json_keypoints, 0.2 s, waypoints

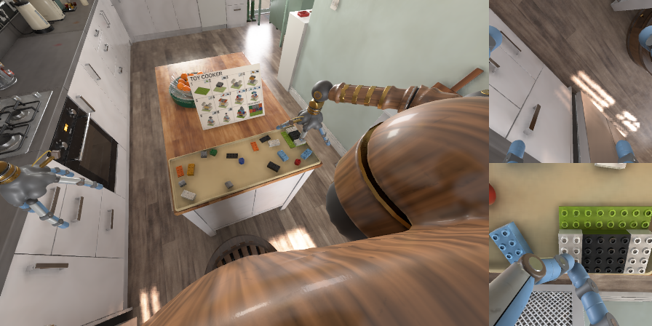R 514 -574 67, -1 0 -100, 66 -75 -1, 0, tips 0 -7 179, 141 0 162, 0 8 179, -139 0 163. L 579 503 163, 0 0 -100, 0 -100 0, 195, tips 0 110 179, 110 0 179, 0 -110 179, -110 0 179. Camera 98 -29 766, 48 -22 -85, -42 -91 0
{"right": {"points": [514.4, -573.8, 186.5, 507.0, -566.1, 66.6, 520.1, -581.1, 66.5], "thumb": [0.0, -7.4, 178.9], "index": [141.1, -0.1, 162.0], "middle": [-0.1, 8.3, 179.0], "ring": [-139.4, 0.0, 163.4]}, "left": {"points": [579.2, 502.4, 282.9, 579.0, 394.8, 162.8, 578.9, 610.2, 163.0], "thumb": [0.0, 109.7, 178.8], "index": [109.7, 0.0, 178.8], "middle": [0.0, -109.7, 178.9], "ring": [-109.8, 0.0, 178.8]}}

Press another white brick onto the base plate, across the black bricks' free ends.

{"right": {"points": [514.6, -573.6, 181.8, 507.1, -565.9, 61.8, 520.2, -580.9, 61.7], "thumb": [0.0, -3.6, 176.5], "index": [138.4, -0.1, 163.8], "middle": [-0.1, 2.9, 175.9], "ring": [-138.4, 0.0, 164.4]}, "left": {"points": [579.8, 502.9, 282.4, 579.6, 395.4, 162.2, 579.6, 610.8, 162.5]}}
